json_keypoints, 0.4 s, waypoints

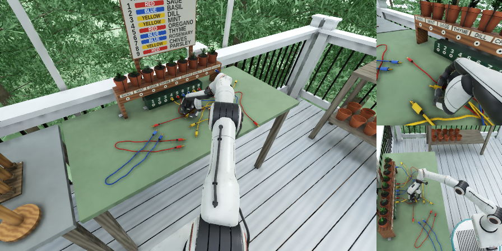R 702 -331 10, -13 41 -90, 95 31 0, 0, tips 24 52 154, 27 79 156, 9 63 92, -14 60 82, -31 58 75. Base. Head -33 44. Camera 11 110 721, 60 -39 -69, -54 -84 0
{"arm": {"points": [717.9, -380.4, 118.0, 692.5, -333.8, 9.9, 711.5, -327.6, 9.9], "thumb": [24.5, 51.5, 154.5], "index": [26.8, 78.7, 156.1], "middle": [9.3, 62.8, 92.1], "ring": [-14.4, 59.6, 82.3], "little": [-30.5, 58.5, 74.6]}, "base": [0.0, 0.0, 0.000], "head": [-0.571, 0.766]}

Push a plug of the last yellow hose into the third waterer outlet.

{"arm": {"points": [714.6, -375.6, 164.6, 694.9, -331.8, 54.2, 714.9, -329.5, 53.4], "thumb": [26.5, 69.1, 145.5], "index": [29.4, 62.4, 146.5], "middle": [9.3, 64.1, 89.0], "ring": [-14.4, 61.7, 79.4], "little": [-30.3, 59.0, 73.4]}, "base": [0.1, 0.0, 0.000]}
